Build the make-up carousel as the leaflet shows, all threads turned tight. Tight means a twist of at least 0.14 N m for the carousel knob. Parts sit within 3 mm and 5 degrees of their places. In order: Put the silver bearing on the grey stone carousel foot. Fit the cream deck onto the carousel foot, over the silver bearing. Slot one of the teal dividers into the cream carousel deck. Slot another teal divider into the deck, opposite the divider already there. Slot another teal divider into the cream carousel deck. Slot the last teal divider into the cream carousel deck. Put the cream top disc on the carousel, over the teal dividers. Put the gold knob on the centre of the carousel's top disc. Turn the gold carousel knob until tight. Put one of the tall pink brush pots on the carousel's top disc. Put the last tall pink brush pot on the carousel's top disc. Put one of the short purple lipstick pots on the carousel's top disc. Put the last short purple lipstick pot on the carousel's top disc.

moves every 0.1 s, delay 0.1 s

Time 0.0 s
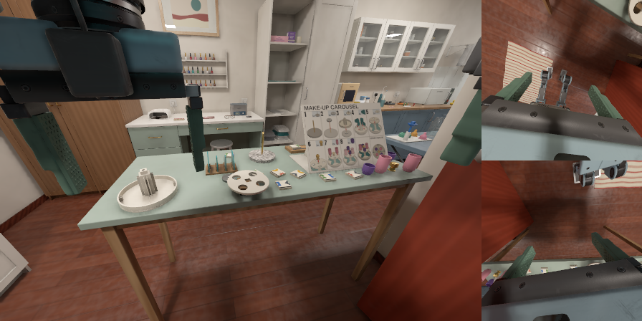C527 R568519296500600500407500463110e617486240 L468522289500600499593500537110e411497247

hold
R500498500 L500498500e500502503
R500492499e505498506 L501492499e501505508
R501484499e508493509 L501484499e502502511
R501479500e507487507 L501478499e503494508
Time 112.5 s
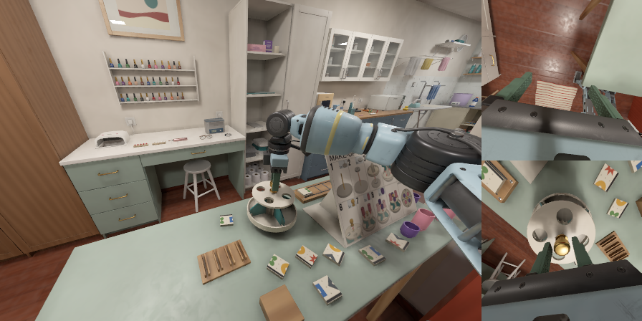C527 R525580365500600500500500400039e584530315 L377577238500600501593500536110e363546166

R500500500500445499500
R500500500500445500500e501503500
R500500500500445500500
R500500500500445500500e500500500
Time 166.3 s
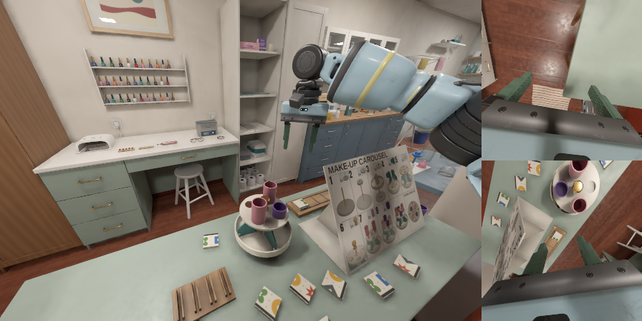C527 R538544361500600500406500534058e587514306 L377577238500600501593499536110e362546163

B528475496
B521480497
L499500498500500500500 B513487498
R500498498 B505495499
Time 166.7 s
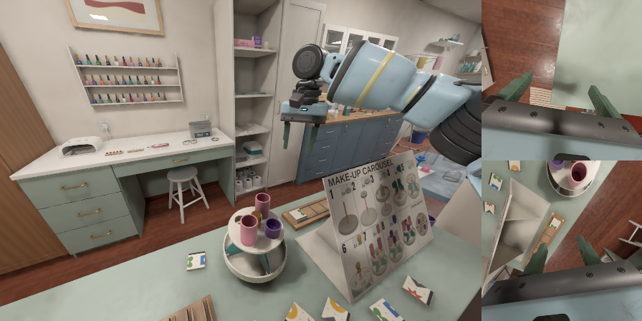C527 R537544361500600499406500534058e587513306 L377577237500600500593500536110e362546164

hold
hold
hold
hold
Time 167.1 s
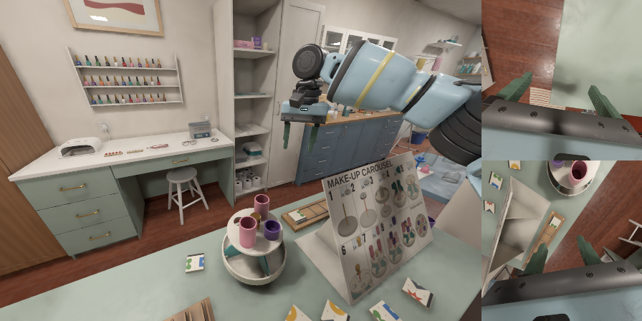C527 R538544361500600500406500534058e588514308 L377577238500600500593500536110e363546167

hold
hold
hold
R506500501501498500500
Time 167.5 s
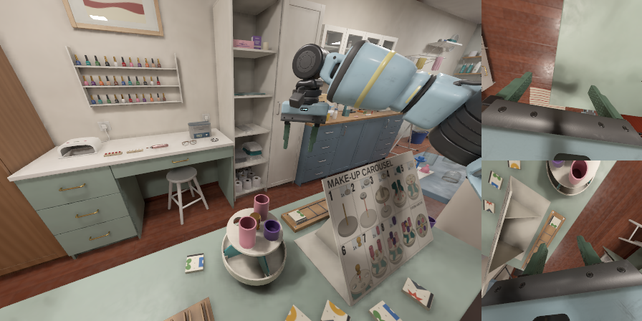C527 R538544361500600500406500534058e588514308 L377577238500600500593500536110e363546166

R515500503503496500500
R530500505505493501500
R543500506507490502500
R554499507508488502500
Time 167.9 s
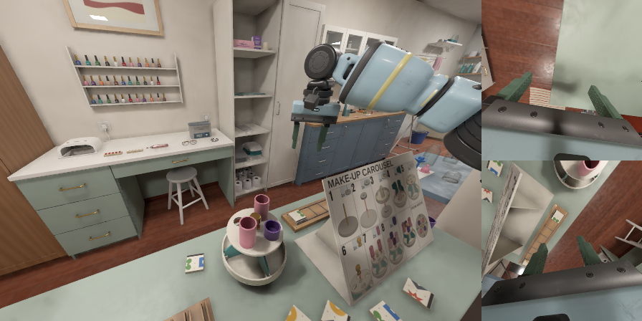C527 R547544362499600505404498527058e594515306 L377577238500600500593500536110e363546166

R560497508510486501500e541513479
R563496508510485500500e539513476
R563495506509485500500e534519479
R563494506509485499500e529523482
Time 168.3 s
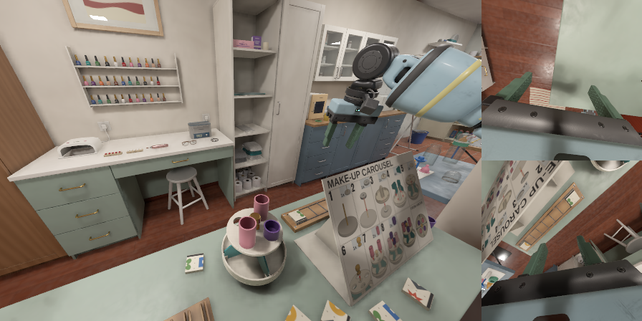C527 R572543366495598518400494505058e610521298 L377577238500600500593500536110e363546166

R564493505509484498500e524521484
R564494504508484497500e520517484
R564494502508484496500e516514488
R563497501507482495500e513509489
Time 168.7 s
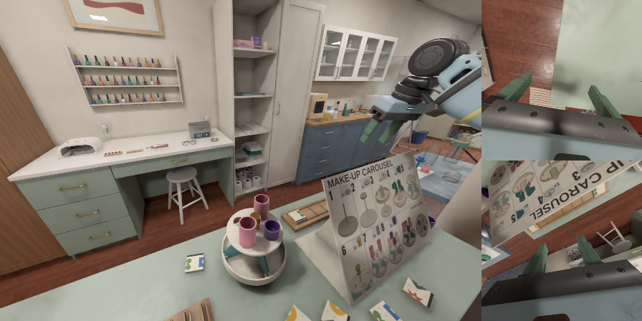C527 R600540367492595529402497482058e621530290 L377577238500600501593500536110e362546166

R564501501505480494500e509508490
R563507499503478493500e505506496
R561515497501475491500e503505498
R556525495499473490500e503502498
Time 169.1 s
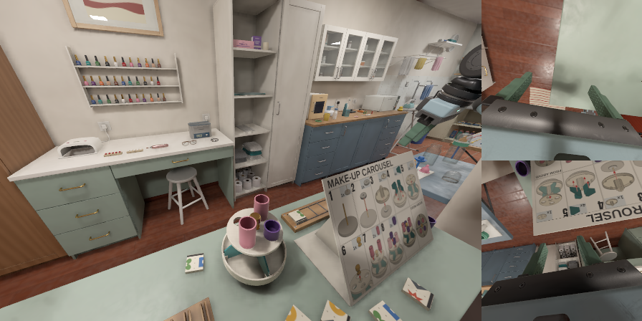C527 R627541367490594533412507453058e625533286 L377577238500600500593500536110e363546166

R551534494496471490500
R544543491494469490500
R536550489492469491500
R530555486491469492500
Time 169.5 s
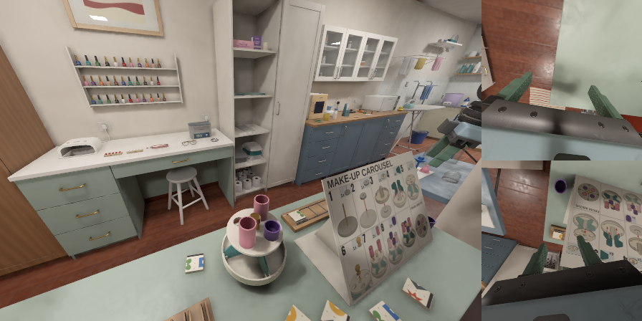C527 R648557364491597522442513420058e626535287 L377577238500600500593500536110e362546166

R524557484491470494500
R519551484492475497500
R515544485493479498500
R509530490495486499500
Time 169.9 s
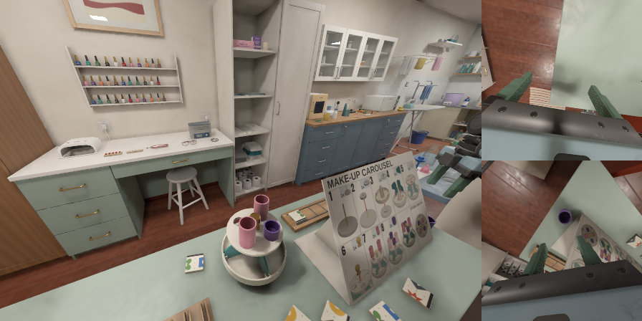C527 R658580357492600506479504402058e626541287 L377577238500600500593500536110e362546166

R504517495497492499500
R501508498499496499500
R501504499500498500500
hold
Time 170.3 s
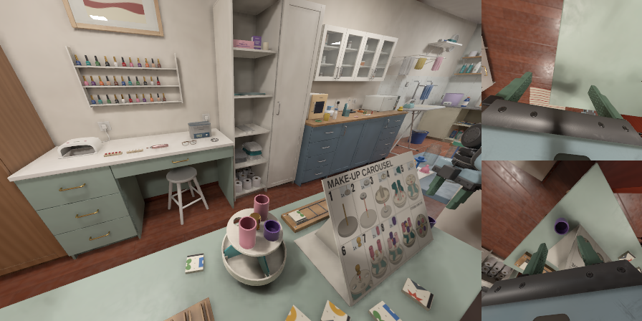C527 R660587355493600501491500400058e626543288 L377577238500600500593500536110e363546166

hold
hold
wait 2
R500506500
R500513500500500501500
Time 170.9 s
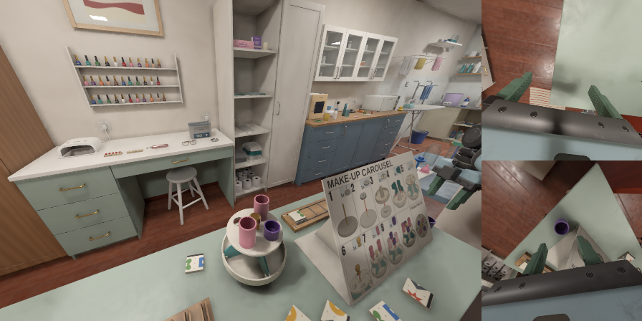C527 R660588355493600501491500400058e626543288 L377577238500600500593500536110e363546166

R501521499500500503500
R502526499500500504500
R501528500500500503500
R501528500500500502500
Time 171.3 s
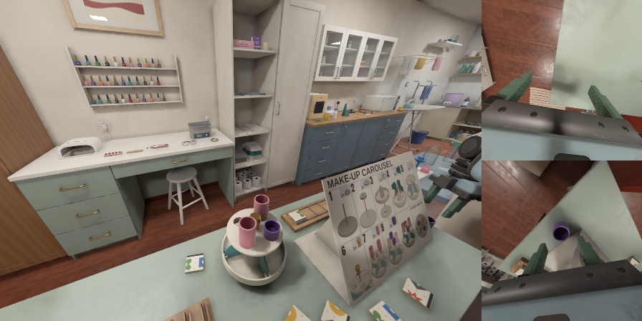C527 R660597354489599501491500400058e626546288 L377577238500600500593500536110e362546166

R501527500500500502500
R500526500
R500519500
R500511500
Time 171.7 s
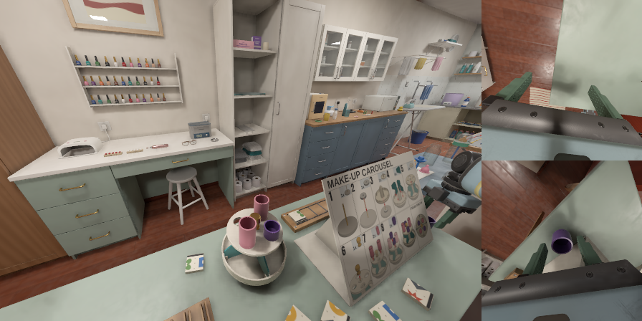C527 R660609354486599500491499400058e624550291 L377577238500600500593500536110e363546166

R500505501
R500504501
R500502500
hold
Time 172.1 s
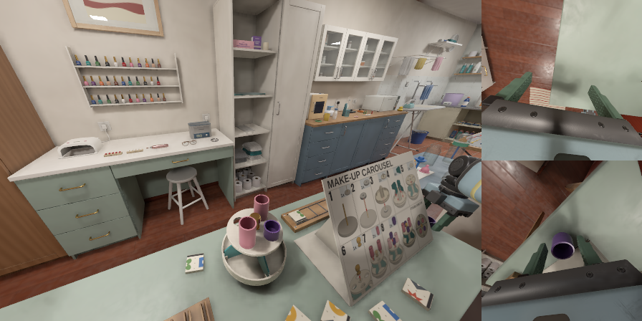C527 R660611354486599501491499400058e623552292 L377577238500600500593500536110e363546166

hold
R500500500500500500479
hold
hold
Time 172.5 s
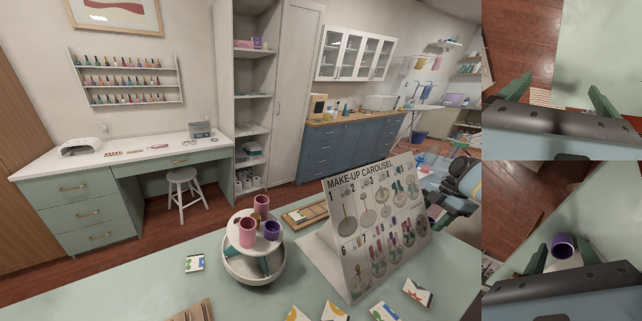C527 R660611354486599501491499400050e623552291 L377577238500600500593500536110e363546166

hold
hold
hold
R500493500
R500485500501499500500
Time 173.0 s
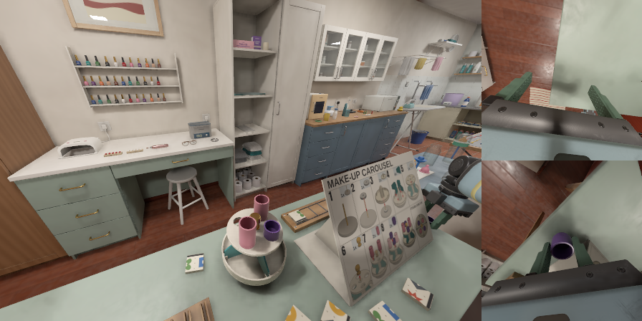C527 R660611354486599501491499400040e623552291 L377577238500600500593500536110e362546166

R501472503504495499500
R501459506506490498500
R500447509509485498500
R498440510511483498500
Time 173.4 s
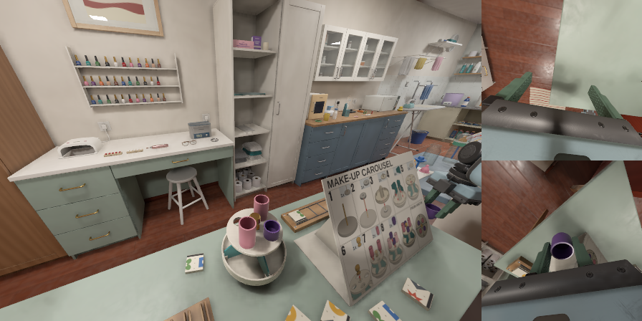C527 R661597356488599506502506400040e626548288 L377577238500600500593500536110e362546166

R497437510512482498500
R495438509512481498500
R489438510513480498500
R484440510513480497500
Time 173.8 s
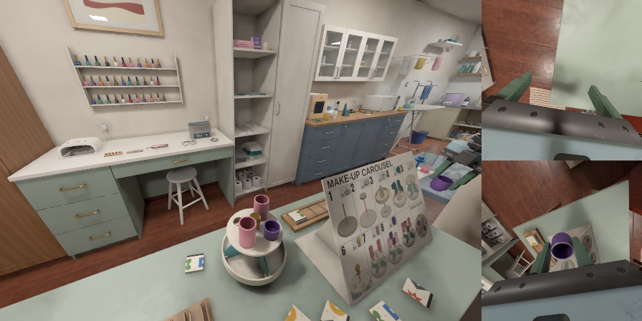C527 R659570360487597521529523407040e626540287 L377577238500600500593500536110e362546166

R477442510513479496500
R470446510513478494500e501487495
R461455509511478492500
R452463508509478490500
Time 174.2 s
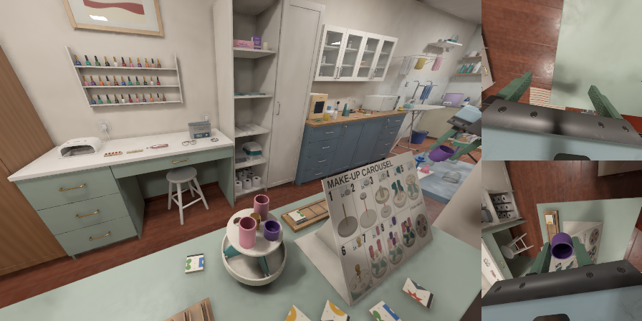C527 R648546364486593534558536427040e625534286 L377577238500600500593500536110e363546166

R445474508506479489500
R441483507504481488500
R439491506502482488500
R438496504500482488500
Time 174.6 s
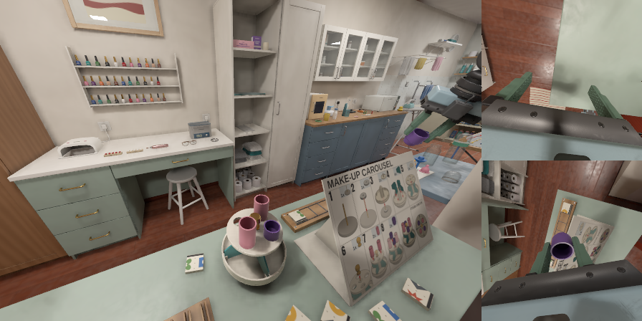C527 R625535367491592539582528451040e626534286 L377577238500600500593500536110e362546166

R437500502498482489500
R437503499496483489500e486492514
R438505497495483490500e484490515
R439506495495483491500
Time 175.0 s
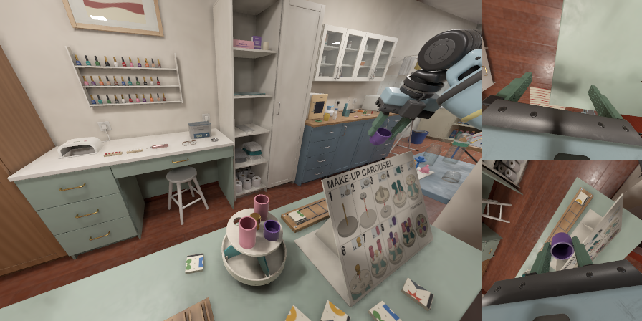C527 R598536368498594534596511473040e621532291 L377577238500600500593500536110e362546166

R438508492494482492500
R439509490493482492500
R438509487493481493500e474491519
R438509485492481494500e473490517
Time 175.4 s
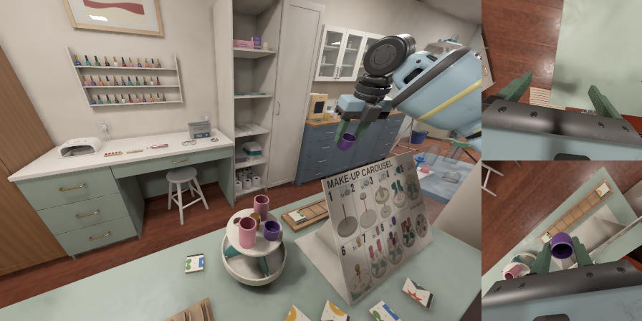C527 R571540364502597525600498499040e612529299 L377577238500600500593500536110e362546166

R439509482492481495500e472486515
R441510481491481495500e470487514
R441511479491480496500e468485513
R441511477491480496500e466486512
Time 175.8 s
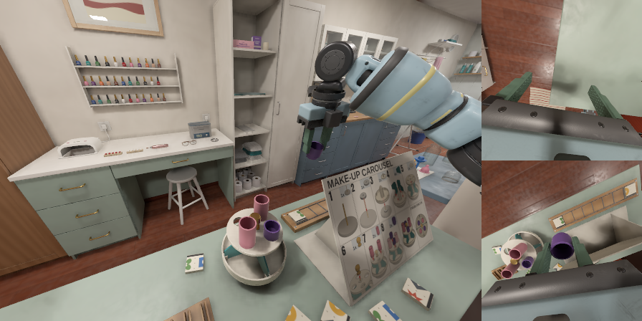C527 R545544356505599514595491529040e600524306 L377577238500600500593500536110e362546166

R442511476492481496500e463491513
R443514475492481497500e462491511
R445516475491481498500e461492509
R445517474492481498500e459496509
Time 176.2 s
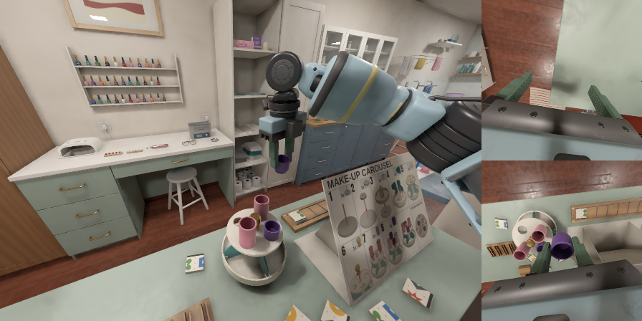C527 R520550346508600503582491556040e584519312 L377577238500600500593500536110e363546166

R447520475492481499500e458502509
R450523476493482499500e460507508
R462528482494487499500e469512507
R474531488496491500500e480514506
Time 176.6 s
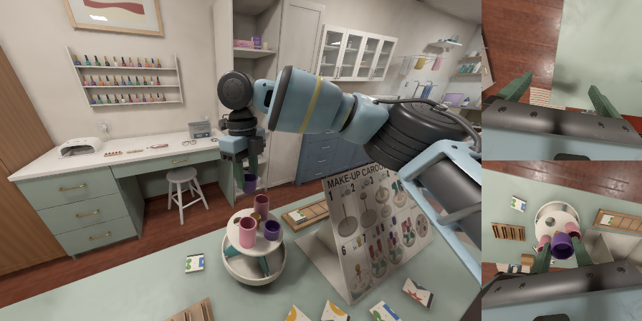C527 R498559335511599494564497577040e566519315 L377577238500600500593500536110e363546166

R488537494e493517506
R496539498e502517505
R500529500
R501517500500500500500
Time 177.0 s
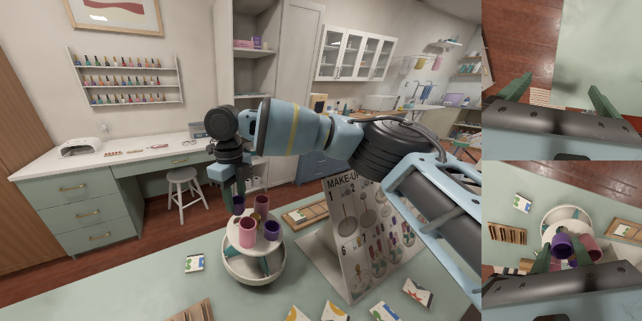C527 R493574333512599492560499580040e561526318 L377577238500600500593500536110e362546166

R500508500
R500505500
hold
hold
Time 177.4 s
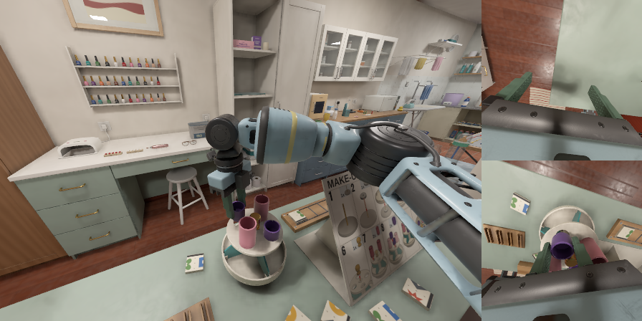C527 R493578333512599492560499580040e562528319 L377577238500600500593500536110e363546166

hold
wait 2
R502504501
R503509501500500501500
R503512500
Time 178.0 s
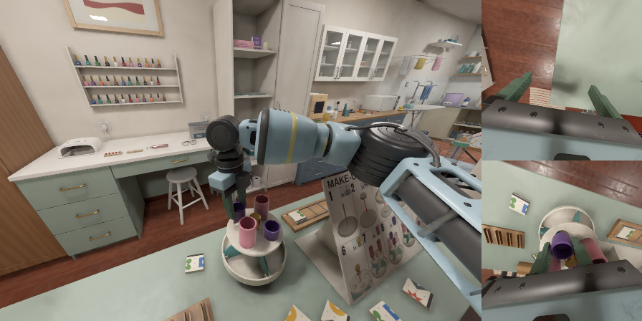C527 R494579333511599492560499580040e562529319 L377577238500600500593500536110e363546166

R501511499
R500509499
R500506500
R500504501
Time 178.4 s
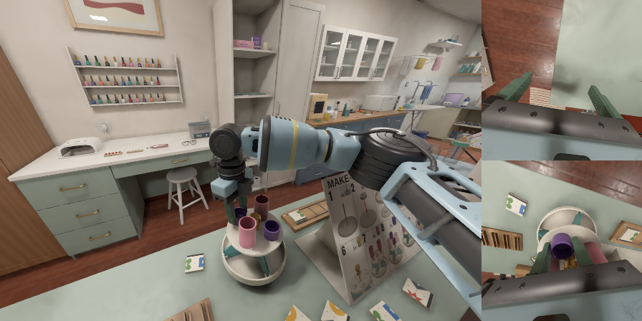C527 R494583333511599492560500580040e564531319 L377577238500600500593500536110e363546166

R500503500
R500502500
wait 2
R500501500500500500513
hold
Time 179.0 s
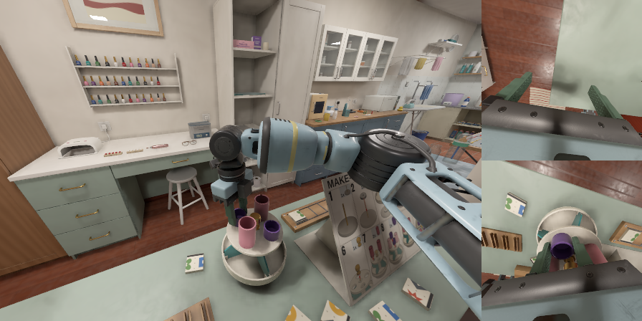C527 R494584333511599492560500580040e564532319 L377577238500600500593500536110e363546166

hold
hold
hold
hold
R500494500
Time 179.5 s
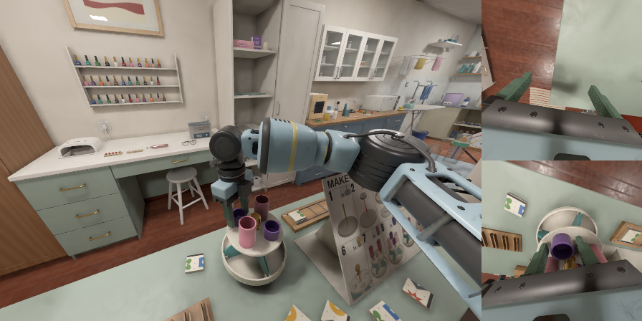C527 R494585333511599492560500580053e564532319 L377577238500600500593500536110e362546166

R500487500
R500478500
R500470500e498483496
R500460500e497477494
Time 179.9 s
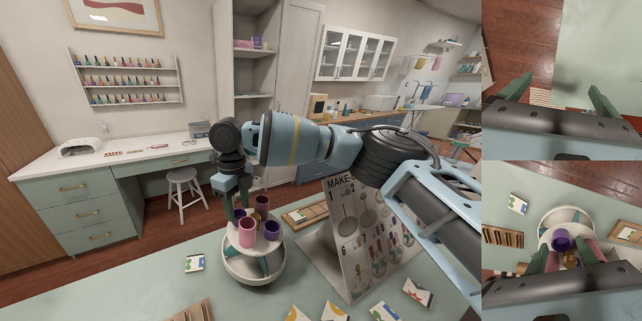C527 R494578333511599492560500580053e563530319 L377577238500600500593500536110e362546166

R501455500
R505452501
R512450504501500501540
R523454509501500502540e515482492
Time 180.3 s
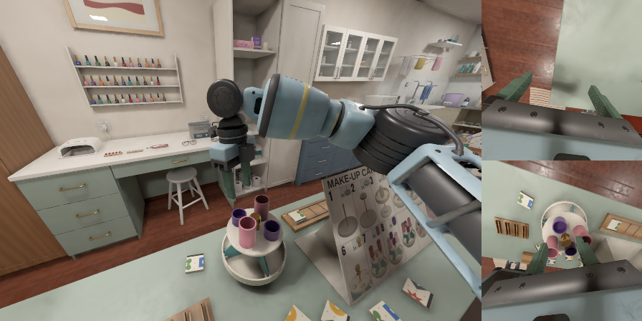C527 R496558333510599492560500580053e562521316 L377577238500600500593500536110e363546166

R533461512502500503540e524484492
R536468513502500503532e526490493
R532475511502500502500e523493493
R521485508502500501500
